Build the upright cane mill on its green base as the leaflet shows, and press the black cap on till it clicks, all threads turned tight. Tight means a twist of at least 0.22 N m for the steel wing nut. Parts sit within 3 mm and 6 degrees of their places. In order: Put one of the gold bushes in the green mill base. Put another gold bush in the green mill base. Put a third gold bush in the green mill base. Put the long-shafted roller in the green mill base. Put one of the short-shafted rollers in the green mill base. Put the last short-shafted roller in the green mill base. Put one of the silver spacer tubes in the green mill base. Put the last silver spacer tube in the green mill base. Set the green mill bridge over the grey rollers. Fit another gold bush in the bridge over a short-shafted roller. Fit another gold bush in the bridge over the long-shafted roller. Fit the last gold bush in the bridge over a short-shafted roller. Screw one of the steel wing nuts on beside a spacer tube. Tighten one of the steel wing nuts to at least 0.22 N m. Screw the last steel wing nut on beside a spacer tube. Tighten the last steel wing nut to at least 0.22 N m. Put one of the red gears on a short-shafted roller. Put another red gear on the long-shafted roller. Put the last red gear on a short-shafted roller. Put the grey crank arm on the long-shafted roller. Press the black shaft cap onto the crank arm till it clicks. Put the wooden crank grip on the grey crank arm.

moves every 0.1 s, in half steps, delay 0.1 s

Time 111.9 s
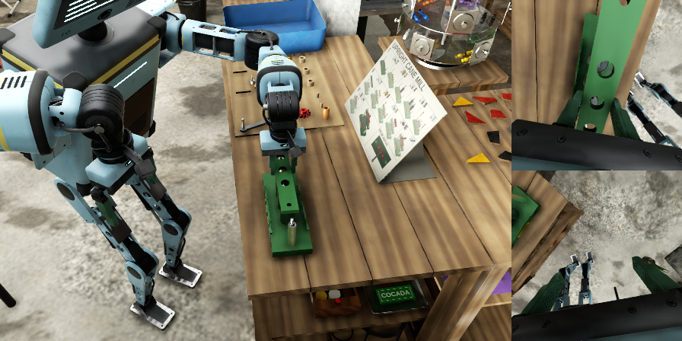C545 R430657390501600500452500412110e353595383 L508709454500600500400500494044e495659530

L503540501
L500536500
L498526501
L498516501
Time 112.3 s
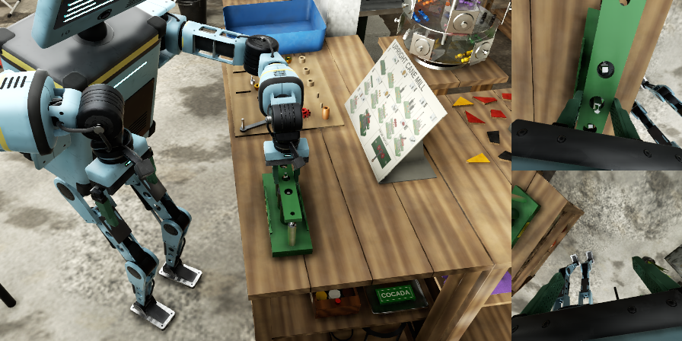C545 R430657390501600500452500412110e353595383 L508718454500600500400500494044e495663530

L498504501
hold
hold
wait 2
L500502500501500502500
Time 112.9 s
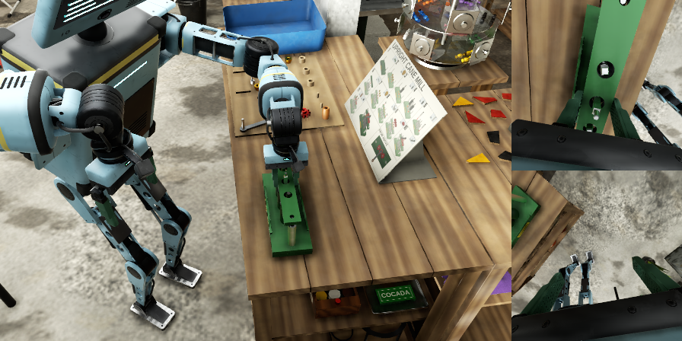C545 R430657390501600500452500412110e353595383 L508719454500600500400500494044e495664530

L500510500
L500514500
L499510498
L500506500
